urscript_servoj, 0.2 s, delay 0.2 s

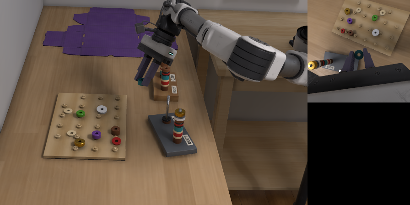R joints -58 112 83 120 97 96 -106, 721 44 137, 35 38 -86, 70 -71 -3, 25. Torso joints 580. Base. Camera 570 1344 866, 7 -85 -52, -99 -12 6
servoj([-1.0081, 1.9492, 1.4527, 2.0918, 1.6942, 1.6703, -1.8536])
rq_move(197)
set_torso([0.580])
set_base([0.000, 0.000, 0.0000])

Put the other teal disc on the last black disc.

servoj([-1.2813, 1.8587, 1.3119, 2.2636, 1.6335, 1.5567, -1.5110])
rq_move(211)
